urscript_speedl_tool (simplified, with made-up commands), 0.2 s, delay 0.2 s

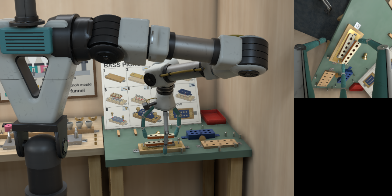R 40 607 1577, -6 97 23, -11 -24 97, 121, tips 0 -72 200, 56 32 199, -55 34 199. Base. Camera 653, -1 27 96, 100 3 0

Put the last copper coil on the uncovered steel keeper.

speedl(in_tool([-0.001, -0.008, 0.021, -0.03, 0.00, 0.00]), a=5)
rq_move(100)
set_thumb([0.000, 0.000, 0.000])
set_index([0.000, 0.000, 0.000])
set_middle([0.000, 0.000, 0.000])
set_base([0.000, 0.000, 0.00])
